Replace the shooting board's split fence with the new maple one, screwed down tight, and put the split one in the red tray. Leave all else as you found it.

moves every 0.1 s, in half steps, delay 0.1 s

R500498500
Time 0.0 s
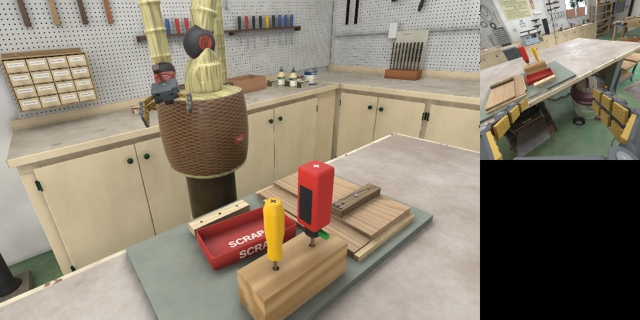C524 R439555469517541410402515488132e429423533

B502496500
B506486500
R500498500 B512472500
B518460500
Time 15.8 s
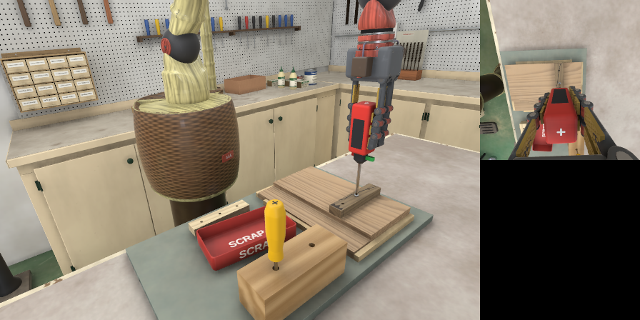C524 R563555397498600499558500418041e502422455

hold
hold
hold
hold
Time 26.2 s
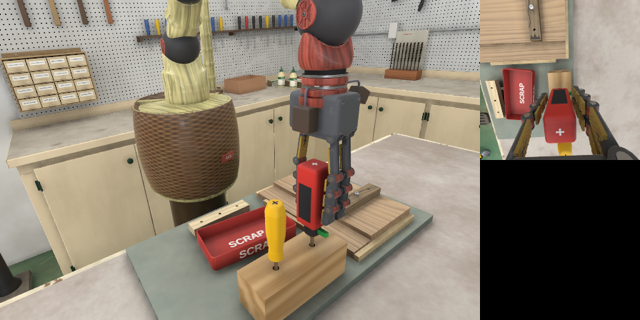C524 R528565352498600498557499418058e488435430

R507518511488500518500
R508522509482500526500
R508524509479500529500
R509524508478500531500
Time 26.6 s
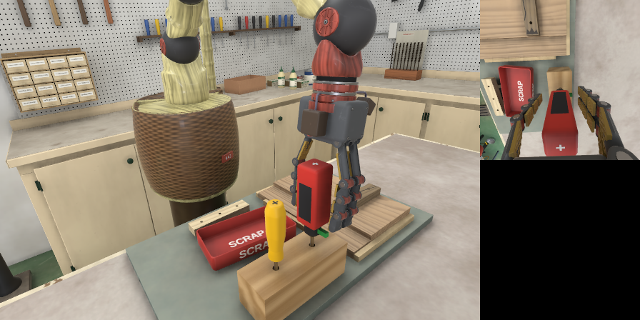C524 R528569353486599490557500418080e493437431

R507524508478500531500
R505524509479500529500
R504516508481500523500
R500510510486500517500
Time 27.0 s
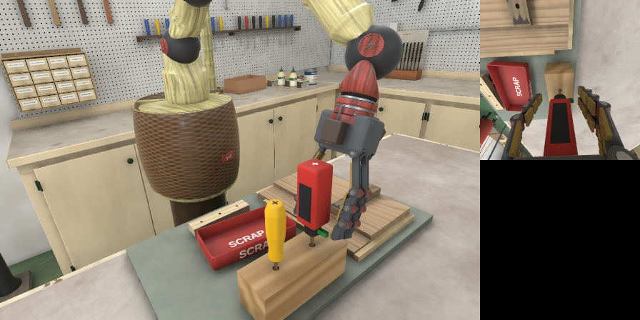C524 R529575354466591476557500418080e503443433

R493504515492498509500
R488498518
R488494518
R489498517
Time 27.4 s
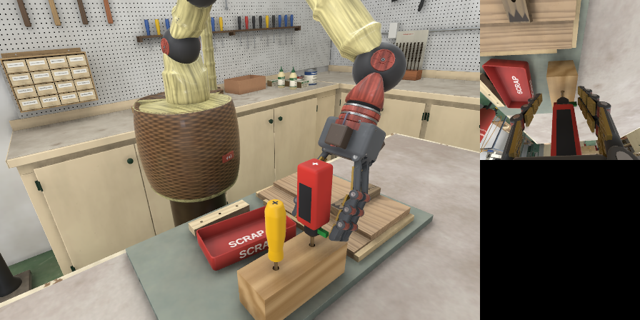C524 R529577356459586471558500418080e507444435

R493500512
R497498507
hold
hold
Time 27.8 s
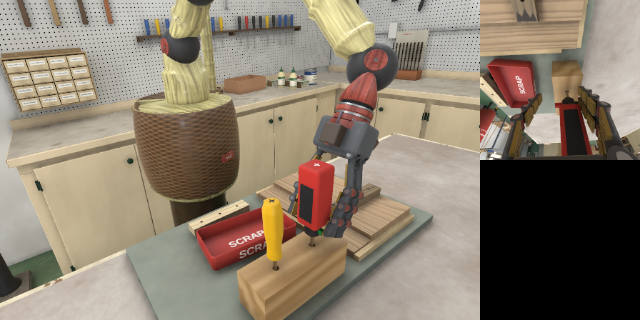C524 R527577358459586471558500418080e506443436

hold
hold
hold
R496496502
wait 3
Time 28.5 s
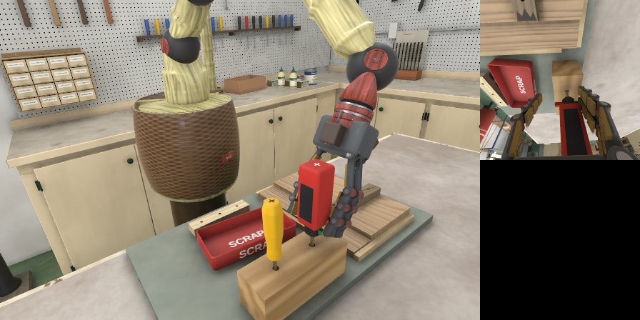C524 R527577358459586471558500418080e506443436

R509498495
R520494491
R541484510
R558474536501502498472
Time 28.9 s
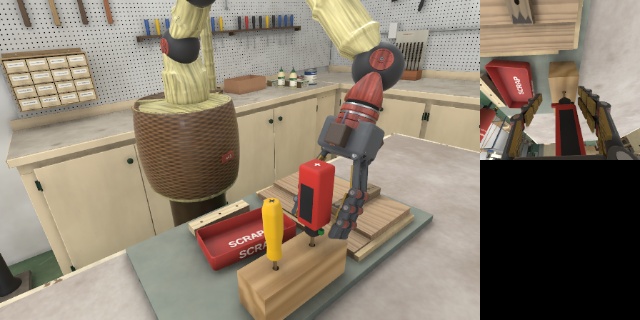C524 R530576357459586471558500418080e507444435

R569472558505500491500
R566478565512500482500
R549492560518500474500
R531504551523500468500
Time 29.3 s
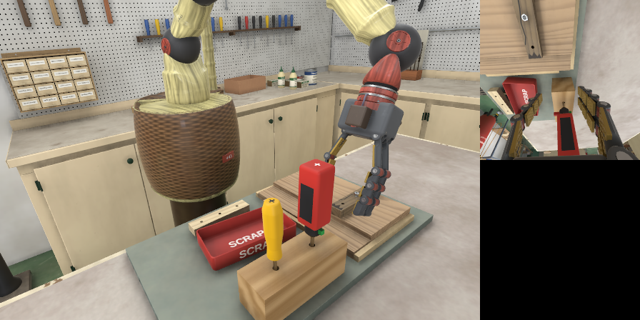C524 R543572368466591475558499418077e510441441

R522510543525500466500
R522510543526502464500
R523510544526502464500
R523510544526500464500
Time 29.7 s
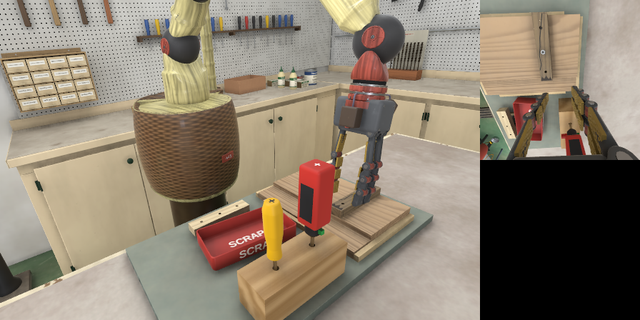C524 R549575377488599491557500418052e506436442

R525510546525500466500
R525510546525500466500
R524510547523500465500
R522510546523500465500
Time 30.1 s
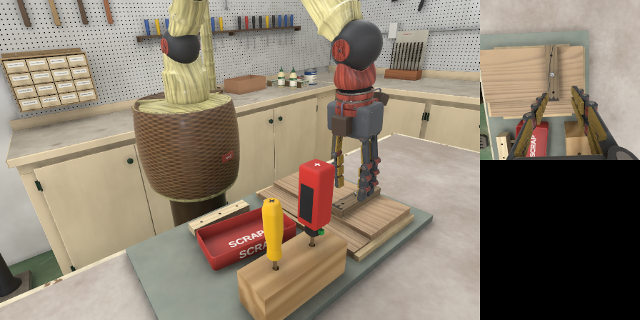C524 R556578388514599510557500418052e500434439

R522508543523502468500
R520508539522502469500
R515512530517500475500
R508518522511500483500
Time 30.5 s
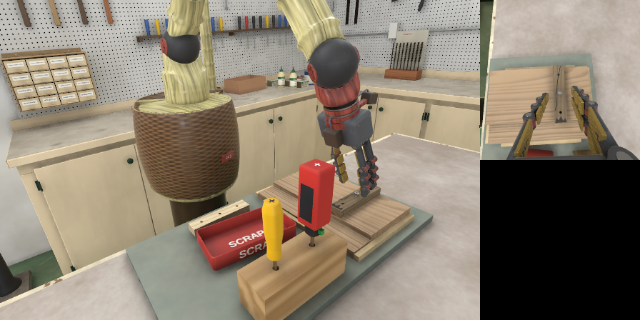C524 R560579394532592522556500417052e497436437

R504516511
R499514507503500497500
R497506503501500498500
hold
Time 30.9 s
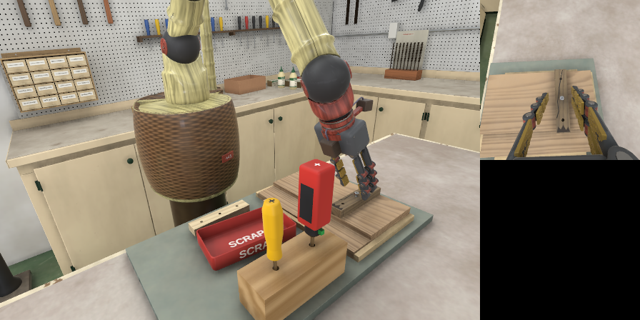C524 R561583396537590525556500417052e497440434

hold
hold
hold
R503508500500500500496
R505518497
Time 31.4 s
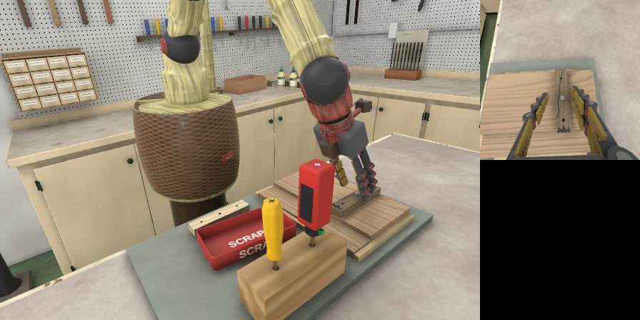C524 R561583396537589525556500417052e497440434

R505522497
R501516498
R499510502
R499504502498500499500
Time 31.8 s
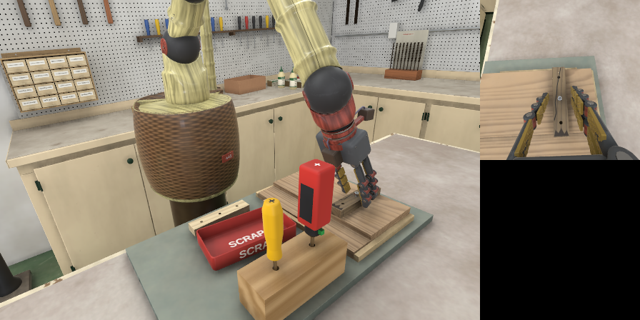C524 R562588395537589526556500417048e498444432

R500500503
hold
hold
R499498502500500500460
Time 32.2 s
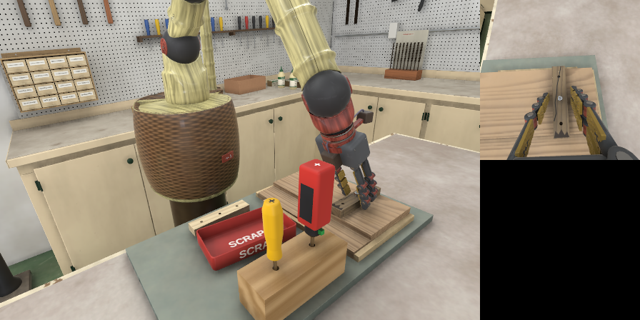C524 R562588395537589525556500417048e498444431

R499498502500500500460
R497496503500500500460
hold
R497496503500500500460
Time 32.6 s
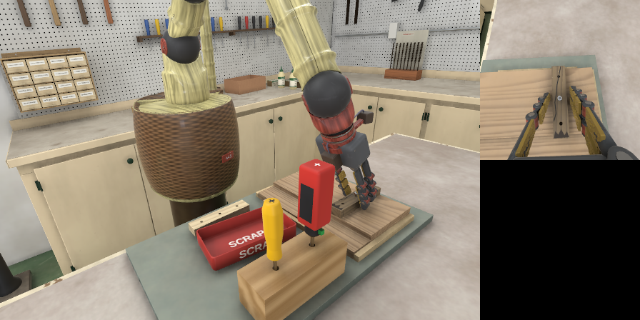C524 R562589395537589525556500417041e498444431

R499496502500500500463
hold
hold
hold
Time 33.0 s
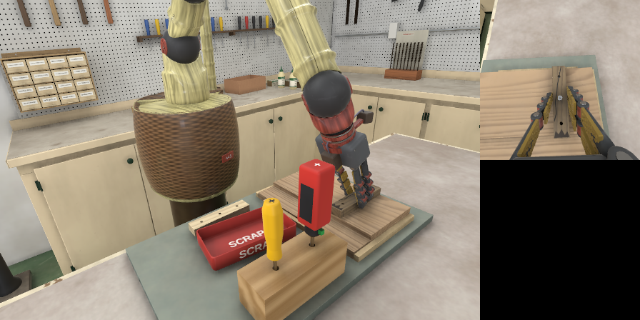C524 R562589395537589525556500417032e498444431

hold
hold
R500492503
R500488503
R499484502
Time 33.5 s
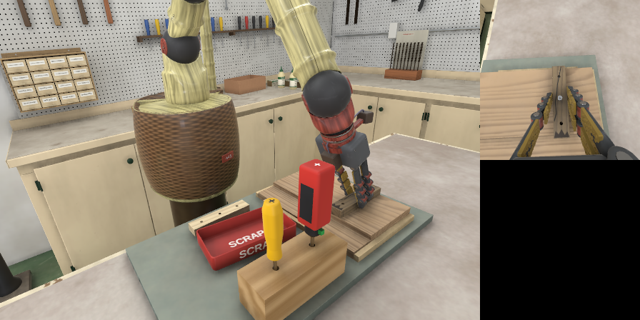C524 R562588395537589526556500417031e498444432

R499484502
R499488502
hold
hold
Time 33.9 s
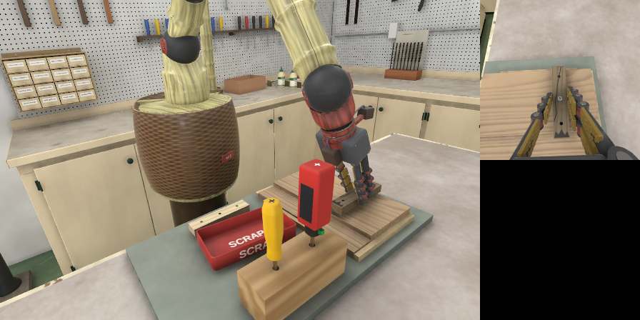C524 R562586395537589525556500417032e498443432

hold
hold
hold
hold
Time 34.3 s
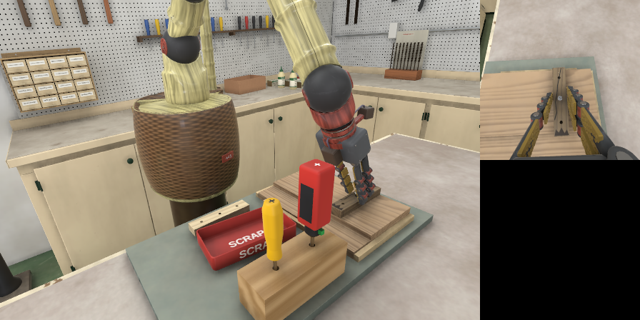C524 R562586395537589525556500417032e498443432

R500496503498500499510
hold
hold
R499496502
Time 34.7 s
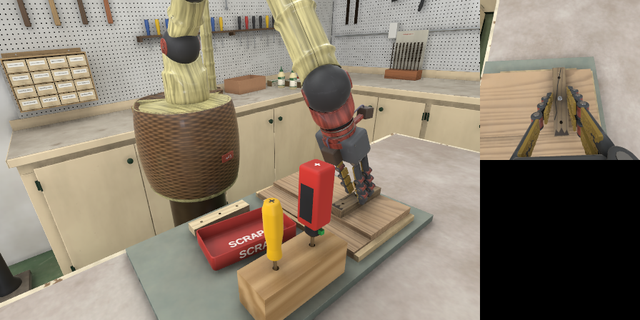C524 R562586395537589525556500417031e498442432

hold
hold
R497500503
R497506503
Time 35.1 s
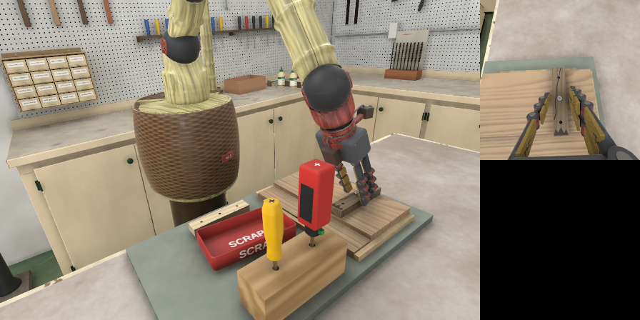C524 R562586395538589525556499417042e498442432

R497510503500498500500
R497508503
R499504502
hold
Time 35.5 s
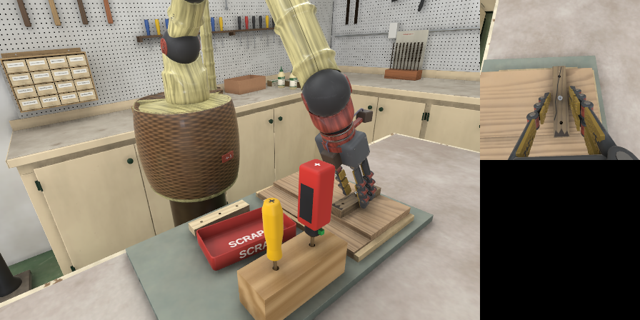C524 R562588395537589525557500418042e498444431

hold
R500496503500500500460
R500496503500500500460
R500496503500500500460
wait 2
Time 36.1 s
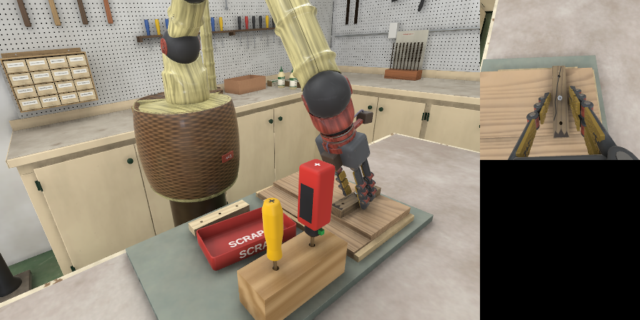C524 R562589395537589525557500418042e498444431

hold
R497496503500500500465
hold
hold
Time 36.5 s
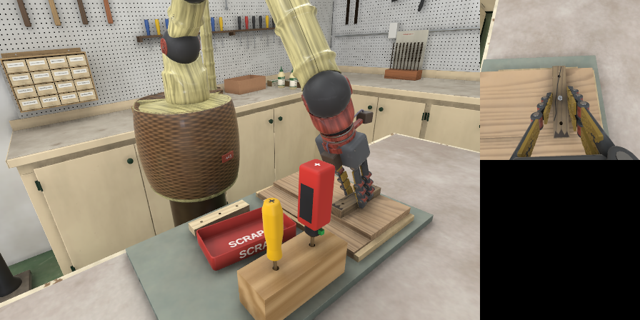C524 R562589395537589526557500418032e498444431

hold
hold
R500492503
R500488503
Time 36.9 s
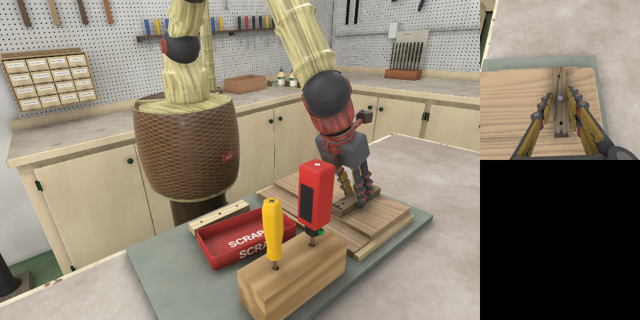C524 R562589395537589526557500418031e498444431

R499484502
R497484503
hold
hold
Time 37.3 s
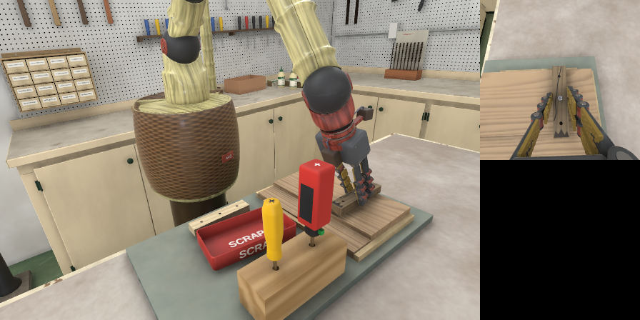C524 R562586395537589526557500418031e498442432

R500496503
hold
hold
hold
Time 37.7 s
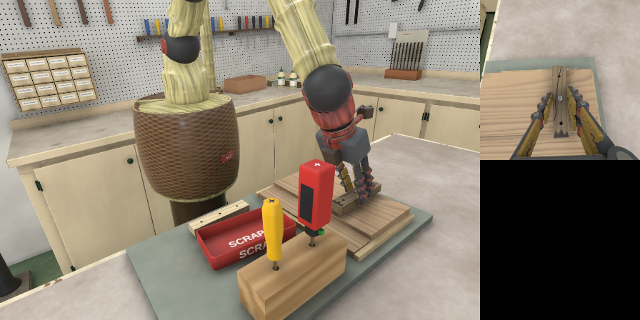C524 R562586395537589526557500418031e498443432

R497488503
R497478503
R499464502
R493460505
R467462512500502500500
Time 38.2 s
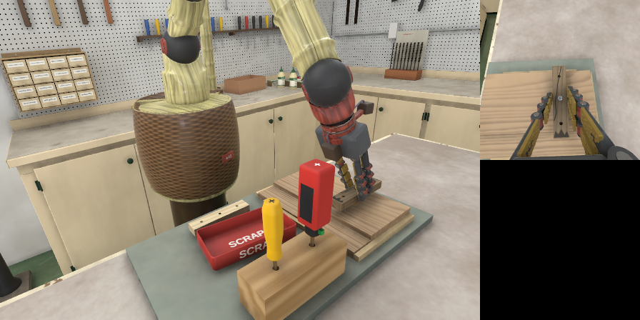C524 R562583395537589526557500418031e497440433

R434474521500504500500
R405486526501508498500
R390498525501508498500
R384506510502508501500
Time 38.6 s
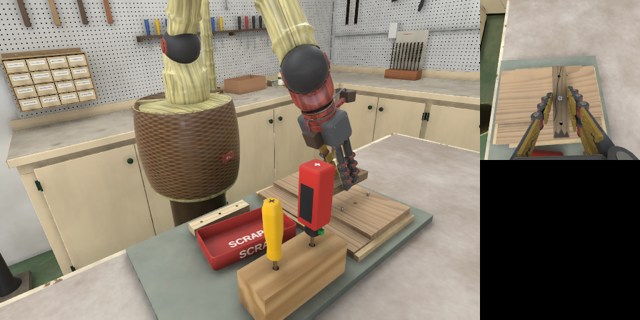C524 R551578398539589524554499416031e489433437

R385508490500508503500
R390508468500506503500
R393508455502506501500
R396506445502506501500
